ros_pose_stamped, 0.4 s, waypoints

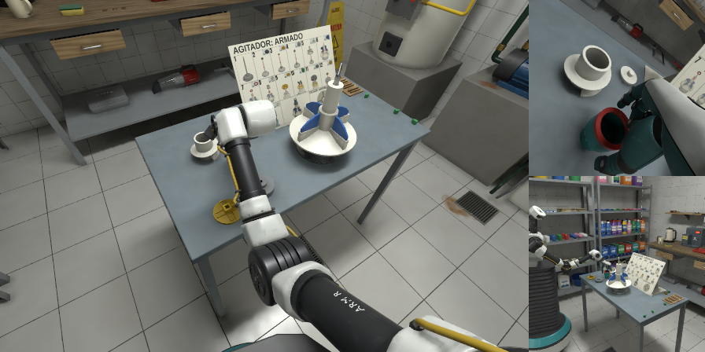R 675 -134 76, 2 2 -100, 99 12 3, 52, tips 15 1 124, 15 92 126, 6 44 74, -10 40 66, -21 39 60. Base. Head -18 42. Camera 137 -28 607, 61 -23 -76, -31 -95 4
pose: {position: {x: 0.6748, y: -0.1345, z: 0.0765}, orientation: {x: 0.664, y: 0.747, z: 0.015, w: 0.003}}
gripper: {position: 0.0515}
thumb: {thumb_x: 0.0152, thumb_y: 0.0013, thumb_z: 0.1244}
index: {index_x: 0.0147, index_y: 0.0921, index_z: 0.1259}
middle: {middle_x: 0.0062, middle_y: 0.0436, middle_z: 0.0742}
ring: {ring_x: -0.0096, ring_y: 0.0397, ring_z: 0.0655}
little: {little_x: -0.0213, little_y: 0.0394, little_z: 0.0596}
base: {forward: 0.0000, left: 0.0000, turn_left: 0.000}
head: {pan: -0.313, tilt: 0.734}

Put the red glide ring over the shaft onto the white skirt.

pose: {position: {x: 0.6754, y: -0.1336, z: 0.0992}, orientation: {x: 0.664, y: 0.747, z: 0.015, w: 0.003}}
gripper: {position: 0.0512}
thumb: {thumb_x: 0.0149, thumb_y: 0.0011, thumb_z: 0.1244}
index: {index_x: 0.0148, index_y: 0.0921, index_z: 0.1259}
middle: {middle_x: 0.0063, middle_y: 0.0437, middle_z: 0.0736}
little: {little_x: -0.0209, little_y: 0.0393, little_z: 0.0600}
base: {forward: 0.0000, left: -0.0001, turn_left: 0.000}
